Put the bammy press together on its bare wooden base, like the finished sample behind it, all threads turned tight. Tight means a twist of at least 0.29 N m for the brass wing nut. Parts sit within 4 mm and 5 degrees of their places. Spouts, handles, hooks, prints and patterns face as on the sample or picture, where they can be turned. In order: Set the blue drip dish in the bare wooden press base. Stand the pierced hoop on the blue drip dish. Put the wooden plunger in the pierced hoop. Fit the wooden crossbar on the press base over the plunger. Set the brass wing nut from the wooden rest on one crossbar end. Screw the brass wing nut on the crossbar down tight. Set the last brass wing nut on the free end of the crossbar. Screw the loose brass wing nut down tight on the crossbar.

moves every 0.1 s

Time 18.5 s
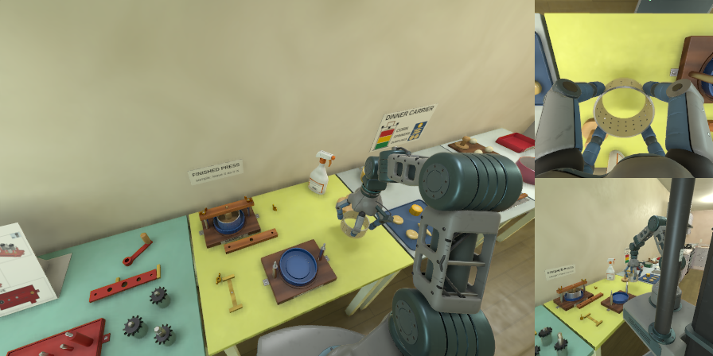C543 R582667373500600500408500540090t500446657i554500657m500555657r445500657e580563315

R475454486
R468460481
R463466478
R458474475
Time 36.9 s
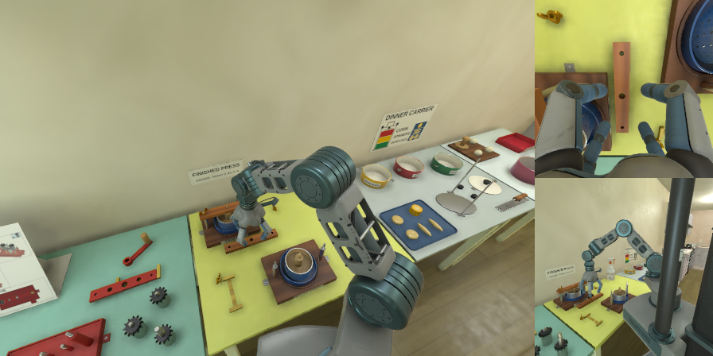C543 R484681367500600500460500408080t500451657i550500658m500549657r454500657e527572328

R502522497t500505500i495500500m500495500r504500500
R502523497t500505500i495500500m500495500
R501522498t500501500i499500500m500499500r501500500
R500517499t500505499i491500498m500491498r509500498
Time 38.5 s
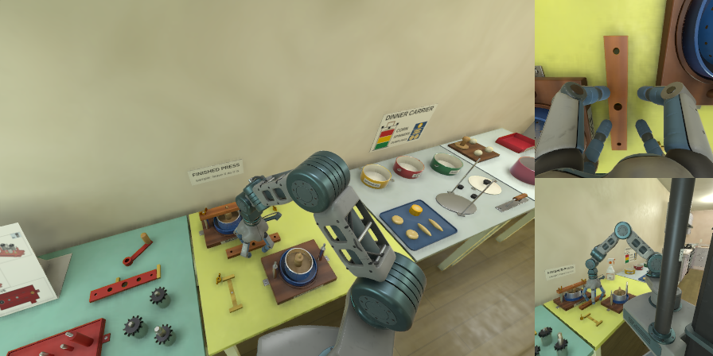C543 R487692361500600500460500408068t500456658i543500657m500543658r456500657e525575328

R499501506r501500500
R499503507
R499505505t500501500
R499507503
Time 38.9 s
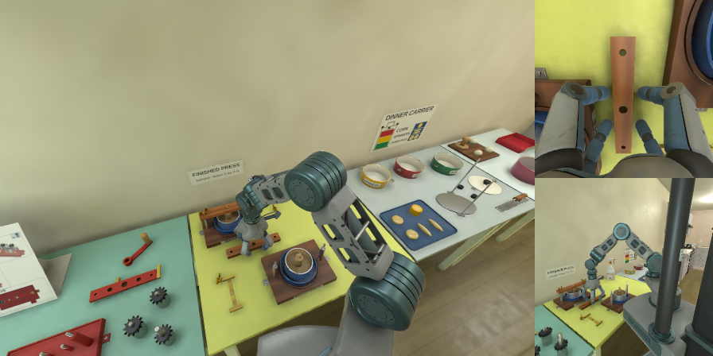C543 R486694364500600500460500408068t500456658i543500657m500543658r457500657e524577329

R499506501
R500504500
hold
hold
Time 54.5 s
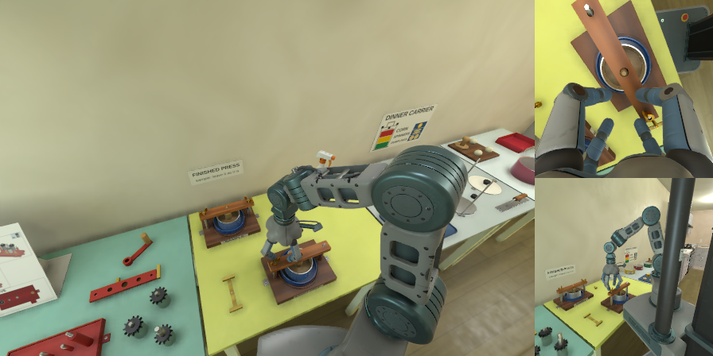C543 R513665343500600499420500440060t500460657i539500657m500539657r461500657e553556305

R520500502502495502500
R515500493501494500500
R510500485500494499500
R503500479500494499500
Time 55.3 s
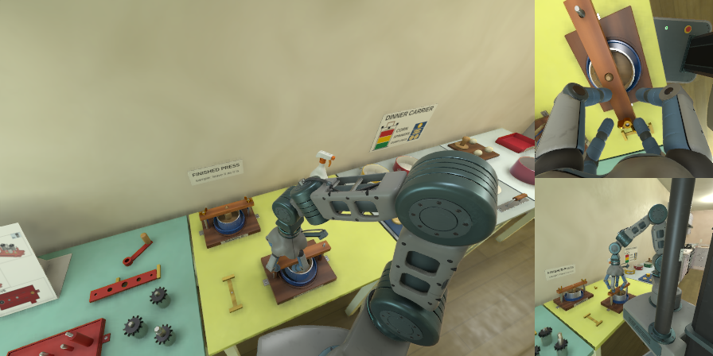C543 R513665333500600500432500427058t500460657i539500657m500537657r461500657e558554299

R480500512500494500500m500504501
R486500520500494500500m500504501
R493500524500494500500
R503500524500494500500e498507510
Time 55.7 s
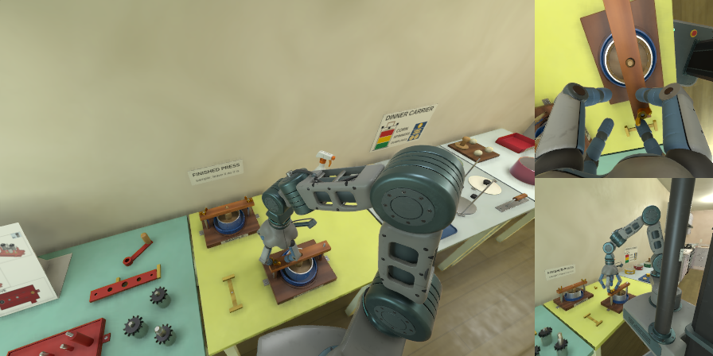C543 R508665341500600500439500420065t500460657i539500657m500544658r461500657e552556304

R510500520500494500500
R516500511500494500500m500496499
R518500502501494500500m500495499
R516500491501494500500m500493499
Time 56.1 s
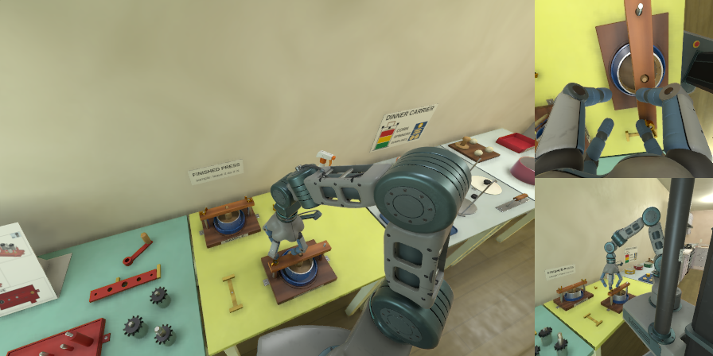C543 R514665345500600500447500415064t500460657i539500657m500543658r461500657e555557305

R513500482500494500500
R505500478500493500500m500496499
R496500477500493500500
R486500483500493500500
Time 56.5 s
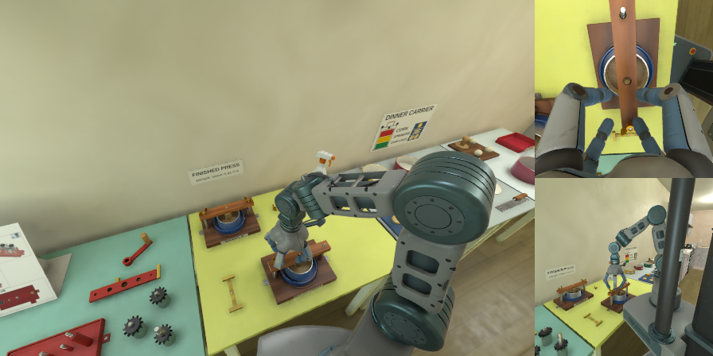C543 R515665337500600500455500411056t500460657i539500657m500535656r461500657e558555300

R480500491500494500500m500504501
R477500502499494500500
R478500511499494500500m500505502
R484500519500494500500m500505501
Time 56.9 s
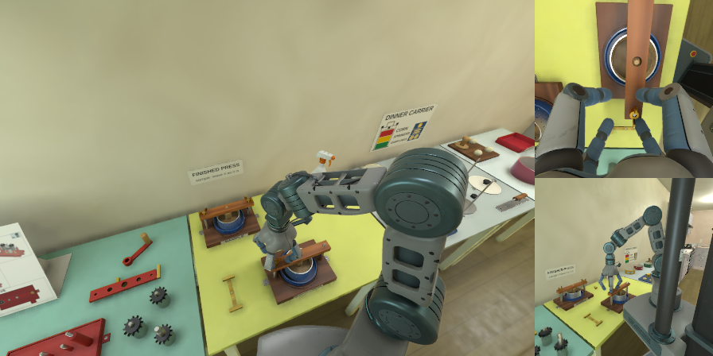C543 R507665338500600499463499407061t500460657i539500657m500540658r461500657e553556303

R491500524501494500500m500503501
R501500523501494500500
R509500519500494500500m500498500
R516500509500494500500m500496499
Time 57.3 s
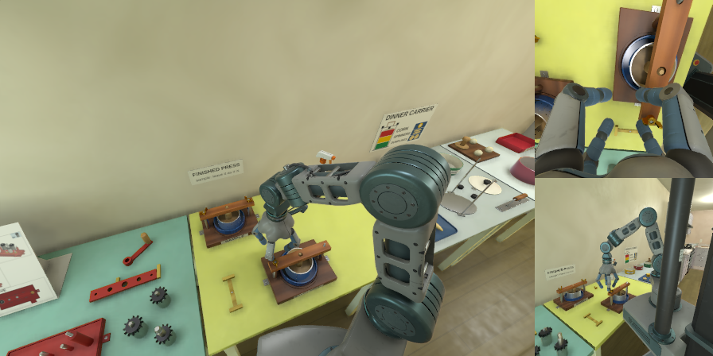C543 R507665347500600500472500404066t500460657i539500657m500545659r461500657e550558307

R519500500500494500500m500494499
R518500490500494500500m500493498
R514500482500494500500
R505501477500493500500
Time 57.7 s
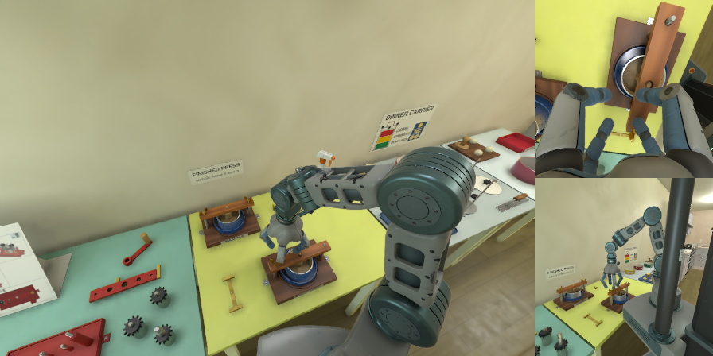C543 R514665342500600500480500402056t500460657i539500657m500535656r461500657e555556304

R496501478500493500500
R486500484500493500500m500503501
R480500491500494500500m500504501
R476500501500494500500m500505501
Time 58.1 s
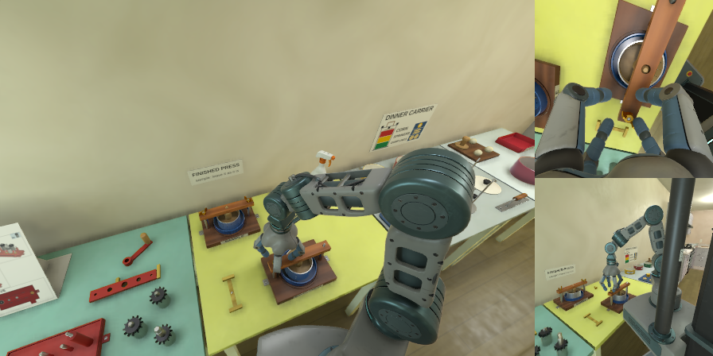C543 R508665336500600500490500401057t500460657i539500657m500536656r461500657e554556302

R477500510500494500500m500506501
R482500519500494500500m500505501
R490500523500494500500m500502501
R501500521500494500500m500498500
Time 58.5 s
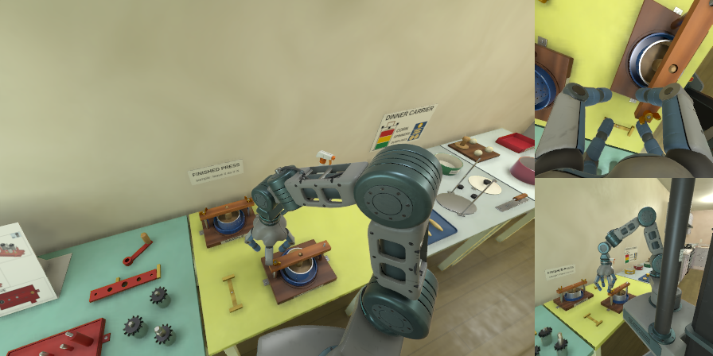C543 R502665344500600499499499400066t500460657i539500657m500545658r461500657e548557307

R509500516501494500500m500496500
R516500508501494500500m500494499
R520500500500494500500m500493499
R520500490500494500500m500494499
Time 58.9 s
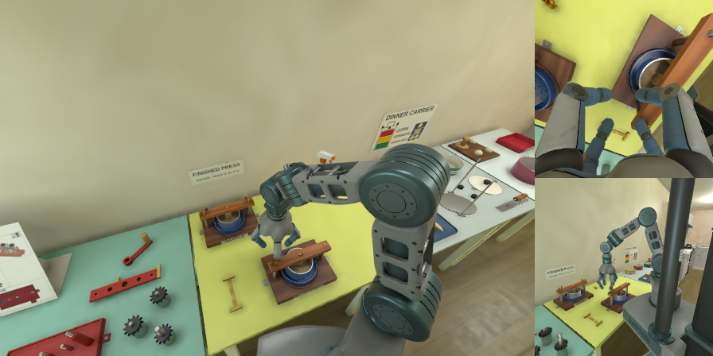C543 R508665346500600500508500400059t500460657i539500657m500538657r461500657e550557307

R516500482500493500500m500497499
R506500478500493500500
R495500479500494500500m500502501
R485500484500494500500m500504501
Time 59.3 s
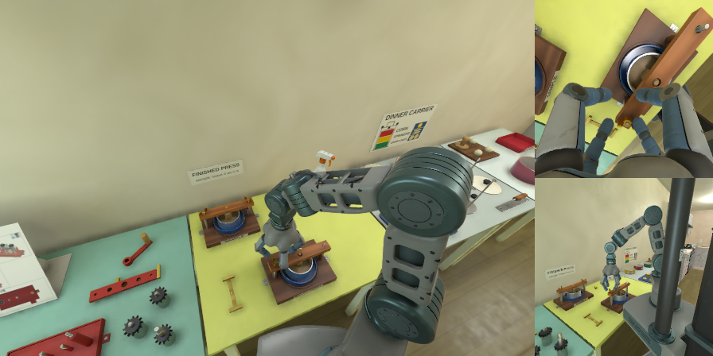C543 R509665338500600500517500401056t500460657i539500657m500535656r461500657e554556303

R479500490500493500500m500505501
R476500500500494500500m500506501
R476500509500494500500m500505501
R482500517500494500500
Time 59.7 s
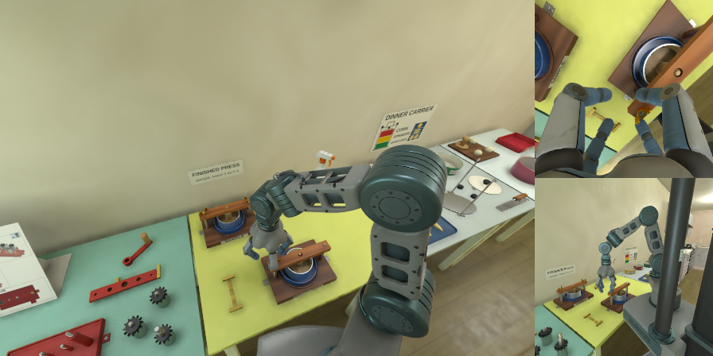C543 R500665339500600500527500404064t500460657i539500657m500543658r461500657e548557305

R490500520500494500500
R501500519500494500500m500497500
R510500516500494500500m500495499
R517500508500494501500m500494499
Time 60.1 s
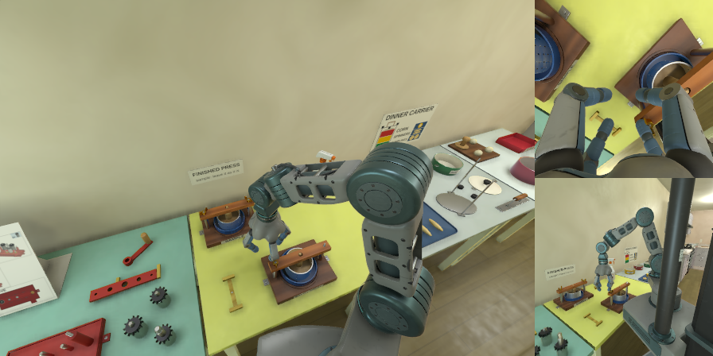C543 R501665346500600500535500406064t500460657i539500657m500543658r461500657e546558309

R521500499500494500500m500494499
R521501489500494500500m500496499
R515501483500493500500m500499500
R506500479500493500500m500502501
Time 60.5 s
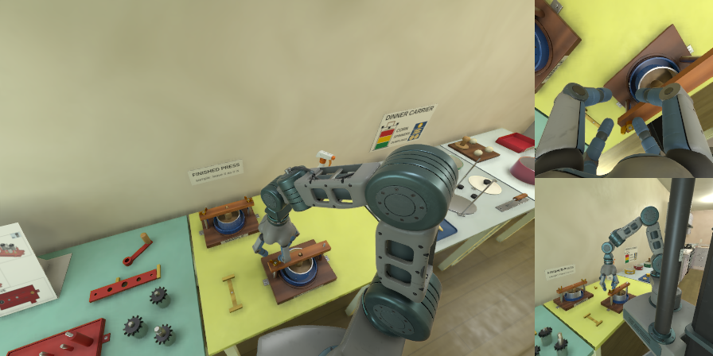C543 R507665342500600500544500410055t500460657i539500657m500534656r461500657e551556305

R496500479500494500500m500504501
R485500483500494500500m500506501
R481500488500494500500m500506501
R495501487500496500500m500506501
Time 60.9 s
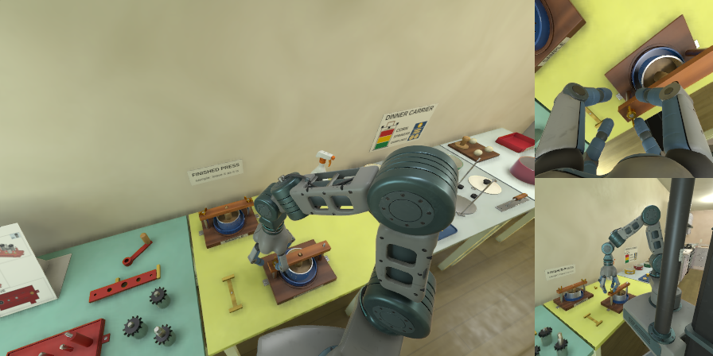C543 R503665335500600500551500414059t500460657i539500657m500538657r461500657e550556303

R508501484m500506501
R513500489m500503501
Rm500499500
hold
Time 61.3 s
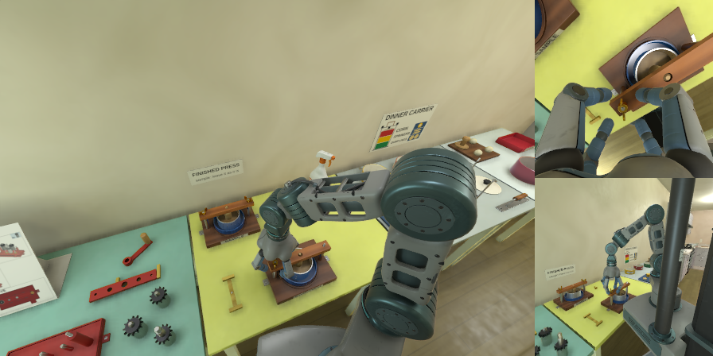C543 R507665331500600500552500414062t500460657i539500657m500541658r461500657e554555300

hold
hold
hold
hold
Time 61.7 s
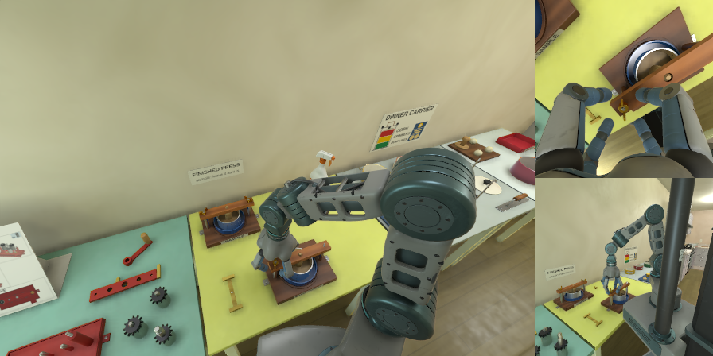C543 R507665332500600500551500414061t500460657i539500657m500540658r461500657e554555301

R500501500t500501500i498500500m500497499r502500500
R500502500t500505499i492500498m500490498r509500498
Rt500510500i490500500m500489500r510500500
Rt500511501i489500501m500489501r511500501
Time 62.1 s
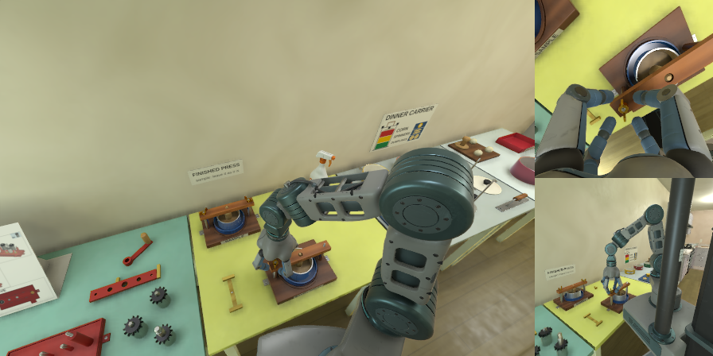C543 R507666332500600500551500414046t500467657i532500657m500532657r469500657e553555301

Rt500510501i491500501m500490501r509500501
Rt500511500i489500500m500489500r511500500
Rt500512500i488500500m500489500r511500500
Rt500506498i492500497m500492497r508500497
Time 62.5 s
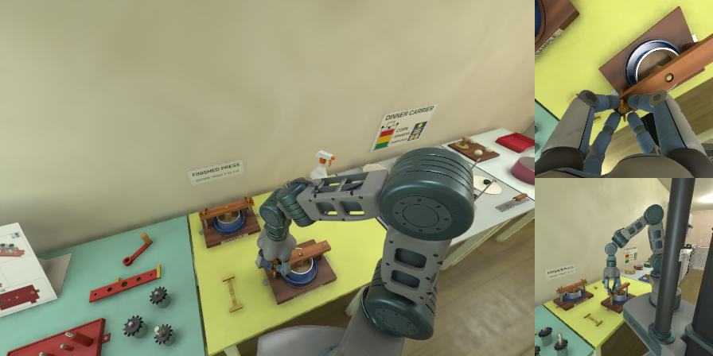C543 R507666332500600500551500414021t500480658i520500657m500520658r480500657e553555301

Rt500504500i497500500m500496500r504500500
Rt500504499i495500498m500495498r505500498
Rt500509497i488500495m500488495r512500495
R500500500500503500500t500508496i489500495
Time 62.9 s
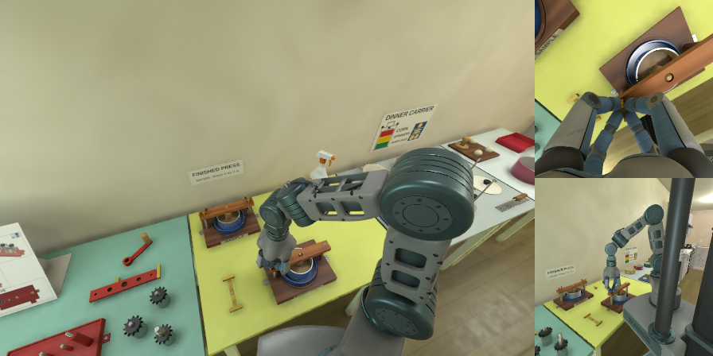C543 R507666332500600500551500414013t500484657i515500655m500515656r485500656e553555301

R500500500500519500500t500508496i490500495m500488494r512500494
R500500500500537500500t500508496i490500495m500487493r512500494e501503498
R501500500500545500500
R501500500500545500500t500508495i490500494m500486492r512500493
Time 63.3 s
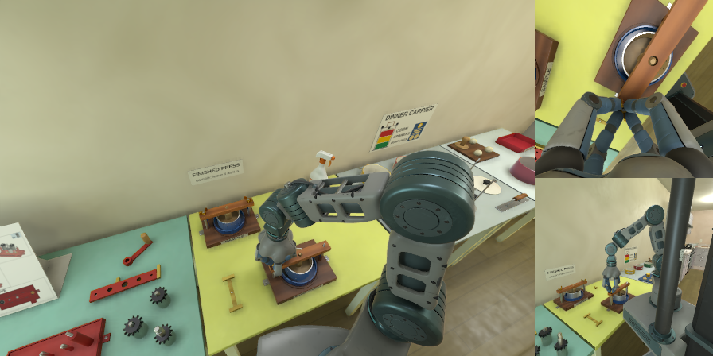C543 R506666332500600500503500400012t500484656i513500655m500515656r486500656e554556300

R500500500500544500500t500510494i488500493m500484491r514500492
R501500500500542500500t500511494i487500493m500482490r516500491
R501500500500540500500t500512494i491500496m500481489r516500491
R501501500500539500500t500512493i492500496m500480488r509500495
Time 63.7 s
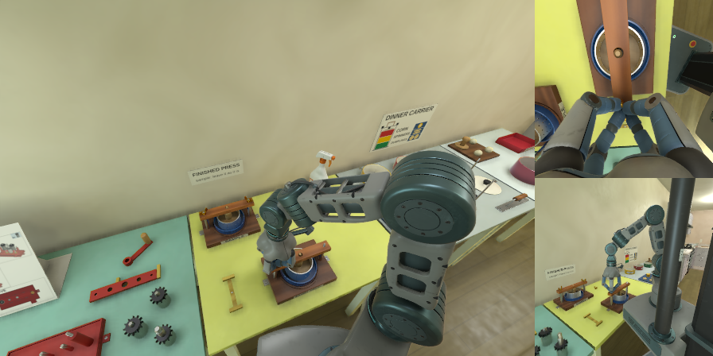C543 R507666332500600500447500415012t500484656i509500653m500515656r490500653e554556300

R501501500500538500500t500513493
R501501500499535500500
R501501500499523499500
hold
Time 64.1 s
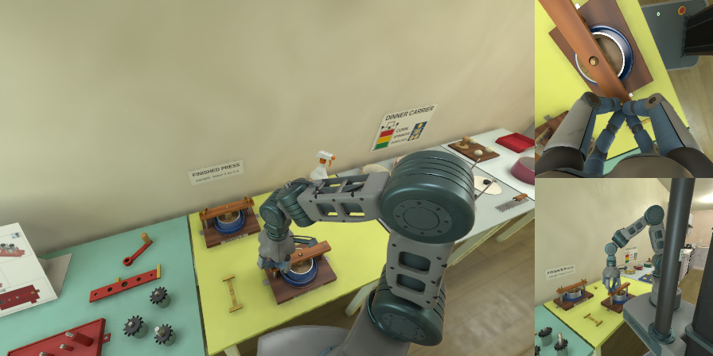C543 R507666332500600500419500441012t500484656i509500652m500515656r491500653e554556300

Ri493500497r508500496
R501501500500502500500t500512493i489500493m500481488r512500493
hold
R501501500500498500500t500506497i494500497m500490495r506500497
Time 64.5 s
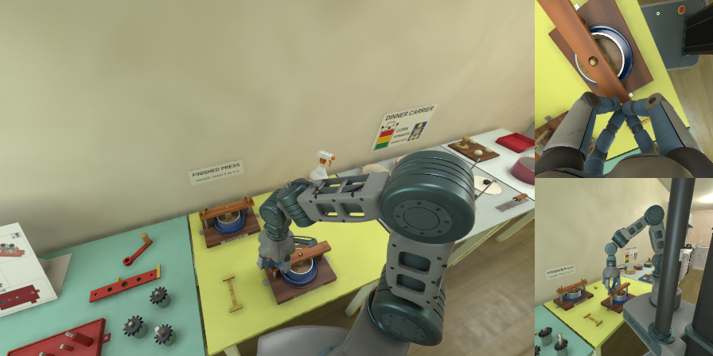C543 R506666332500600500419500441013t500484656i509500652m500515656r491500653e554556300

R501501500500490500500t500501500i500500501m500499500r499500500
R501501500500489500500t500498500i502500500m500502500r497500500
R501501500500494499500t500495500i505500500m500505500r495500500
Rt500490500i513500502m500511500r488500502
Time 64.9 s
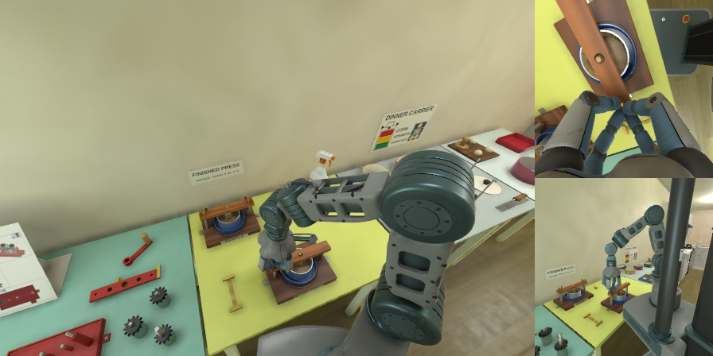C543 R507666332500600500427500432019t500481656i511500652m500518656r488500652e554556300

Rt500489500i518500504m500512500r483500504
Rt500493501i517500505m500508501r481500505
Ri508500503r491500503
Rt500500501r497500502
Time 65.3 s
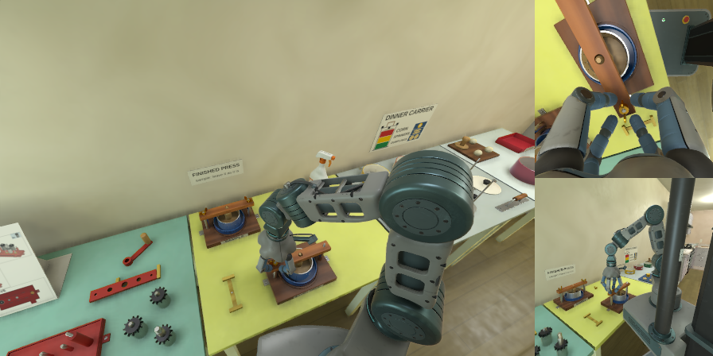C543 R507666332500600500427500432037t500472657i528500657m500528657r471500657e553556300

Rr501500501
hold
hold
R500490500
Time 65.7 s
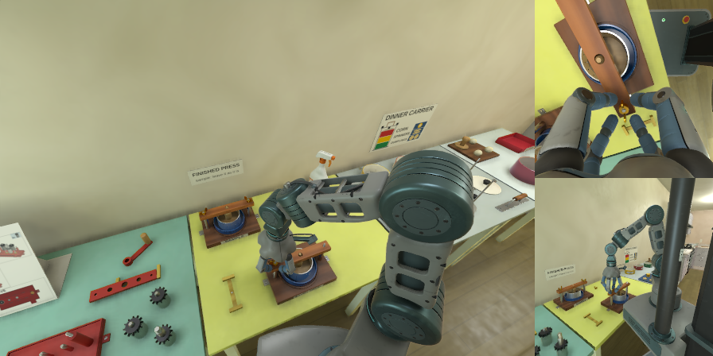C543 R507666331500600500427500432037t500472657i527500657m500528657r472500658e554556300

R500481503t500494500i506500501m500506500r494500500
R500480518500502500500t500486500i514500501m500513500r486500500
R501486535500503500500m500513500r487500500
R501493548500504500500t500492500i509500500
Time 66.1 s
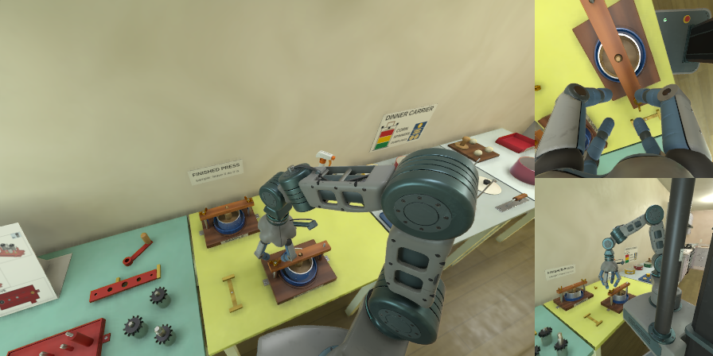C543 R507659341500600500425500434060t500460658i539500658m500539658r461500658e555555301

R501498552500505500500
R501502554500505500500
R501504554501505500500e487515530
R502506554501505500500
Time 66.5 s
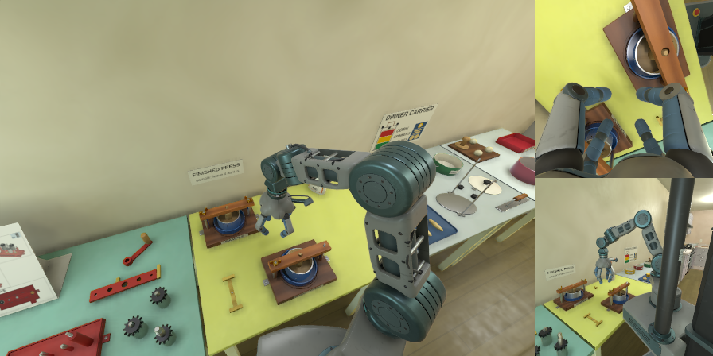C543 R507659364500600499420500440064t500459658i541500658m500541658r459500658e549560313

R502507553501505500500
R501509554501505500500
R501511553501505500500
R501513552501505500500
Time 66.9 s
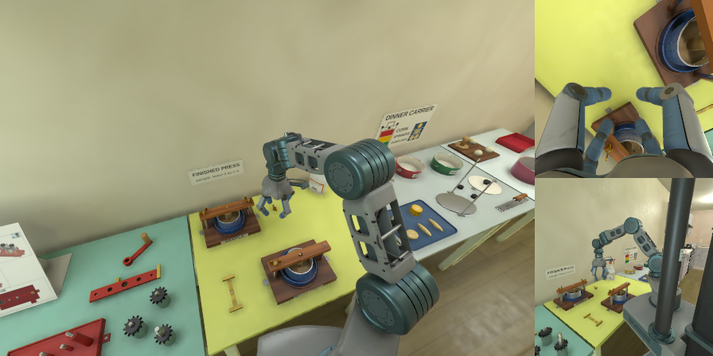C543 R508663386500600499416500446064t500459658i541500658m500541658r459500658e543568329

R501515552501505500500
R500520550501505500500
R501524547501505501500
R500531536501504501500
